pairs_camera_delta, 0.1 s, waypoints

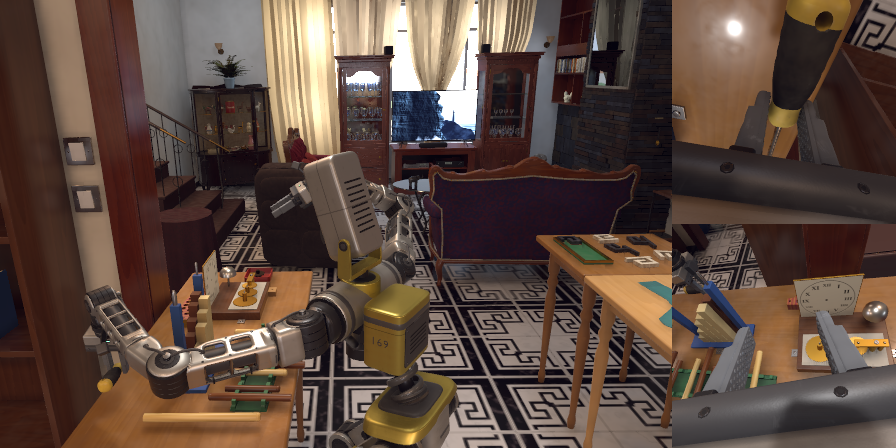R -191 -43 1556, -84 54 -1, -19 -28 94, 58. L -558 368 1261, -1 89 45, -100 0 -3, 26. Base. Camera 1553, -2 -96 -29

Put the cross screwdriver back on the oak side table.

R: position x=+0 y=+0 z=+0 | L: position x=+2 y=+39 z=+12 rotation rx=+0.3 ry=-1.0 rz=-1.8 grip=-26
